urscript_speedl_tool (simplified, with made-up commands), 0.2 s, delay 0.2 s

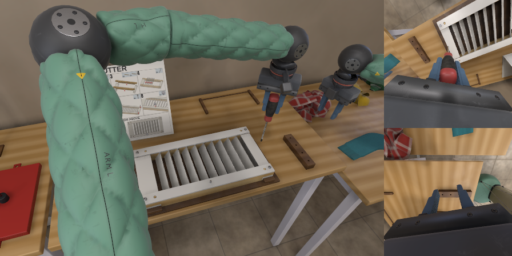R 496 574 675, 0 100 0, 50 0 -87, 44. L 250 487 590, 1 100 0, -93 1 36, 29. Base. Camera 736, 0 70 72, 100 -1 0

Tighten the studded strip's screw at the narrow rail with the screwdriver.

right: speedl(in_tool([0.000, 0.000, 0.000, 0.00, 0.00, 0.00]), a=5)
right: rq_move(154)
left: speedl(in_tool([0.113, -0.044, 0.003, -0.01, -0.02, -0.83]), a=5)
left: rq_move(255)
set_base([0.000, 0.000, 0.00])
